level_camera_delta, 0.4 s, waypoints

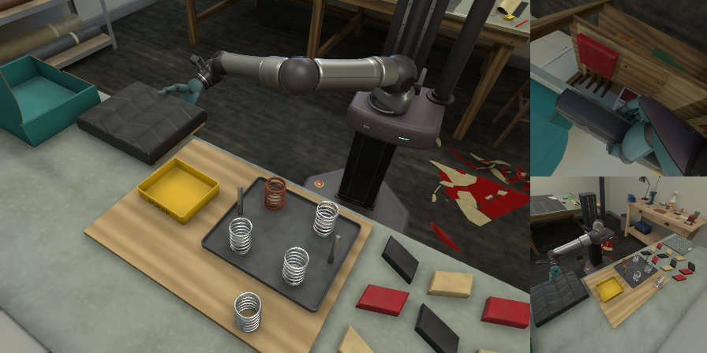R -295 663 929, -71 -26 -65, -19 97 -18, 45, tips 16 20 124, 21 80 125, 5 80 125, -12 80 121, -27 76 109. Base. Camera 689, 3 73 68, 100 -4 0

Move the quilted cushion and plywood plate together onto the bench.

R500502500498500501514t500490500i500508500m500508500r500508500l500508500 B500500500
